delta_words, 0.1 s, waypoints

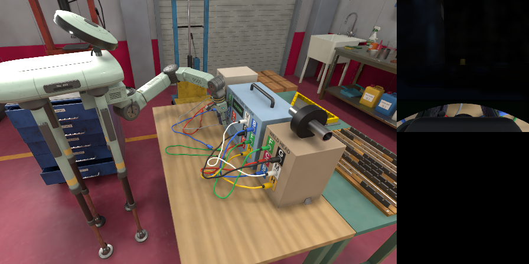R 148 651 1041, 22 97 6, 26 0 -96, 28. Base. Camera 1549, 0 57 82, 100 0 0

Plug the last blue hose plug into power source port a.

R left 2 up 6 near 2 tipaway 0 open 7 B500500500
